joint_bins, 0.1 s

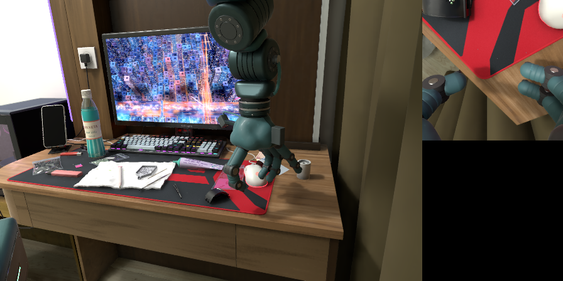R joints -25 49 100 0 31 14, 551 250 51, 0 -1 -100, 98 19 0, 54, tips 0 -37 133, 35 103 129, 12 35 135, -12 35 135, -35 103 129. Camera 234 -190 317, 43 85 -30, 89 -46 -4

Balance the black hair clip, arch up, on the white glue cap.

127 128 128 129 128 106 110 128 128 128 128 128 128 128 128 128 128 128 128 128 128 128
